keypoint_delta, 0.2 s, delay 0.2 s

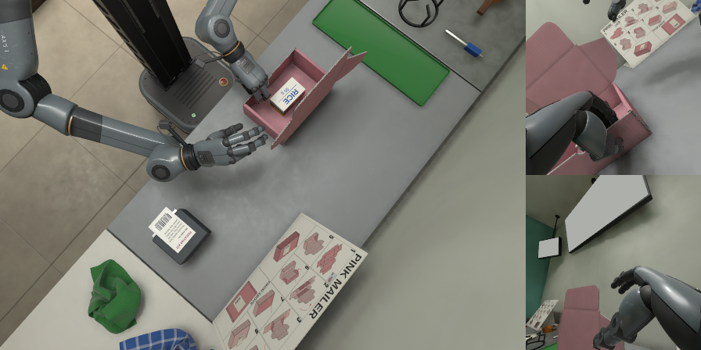R -31 755 208, 78 33 53, 56 -74 -37, 84, tips 17 -3 124, 28 97 125, 6 98 125, -13 40 67. L -21 942 375, 16 98 -14, -73 21 65, 22, tips 17 -29 123, 25 -67 124, 6 -68 124, -13 -40 66. Base. Camera 1011, 1 99 13, 100 -1 0

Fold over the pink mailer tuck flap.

R565506519505496495495508501t500506500i500496500m500495500r500500499 L500523501504499496495502504t500498501i500504501m500506501r500499501 B500500500
